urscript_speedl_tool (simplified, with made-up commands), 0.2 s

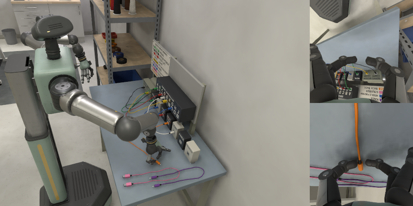R 85 1013 818, 24 97 -11, 66 -8 75, 16, tips 0 -18 129, 23 102 129, 0 16 131, -23 103 129. L -444 866 1487, 36 92 -14, 15 9 98, 18, tips 0 19 129, 23 -101 131, 0 -17 130, -23 -96 135. Base. Camera 1020, 4 59 81, 100 -8 0

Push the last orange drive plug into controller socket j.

right: speedl(in_tool([0.004, 0.001, 0.020, 0.00, 0.00, 0.00]), a=5)
right: rq_move(223)
right: set_thumb([0.000, 0.000, 0.000])
right: set_index([0.000, 0.000, 0.000])
right: set_middle([0.000, 0.000, 0.000])
right: set_ring([0.000, 0.000, 0.000])
left: speedl(in_tool([0.000, 0.000, 0.000, 0.00, 0.00, 0.00]), a=5)
left: rq_move(218)
left: set_thumb([0.000, 0.000, 0.000])
left: set_index([0.000, 0.000, 0.000])
left: set_middle([0.000, 0.000, 0.000])
left: set_ring([0.000, 0.000, 0.000])
set_base([0.000, 0.000, 0.00])
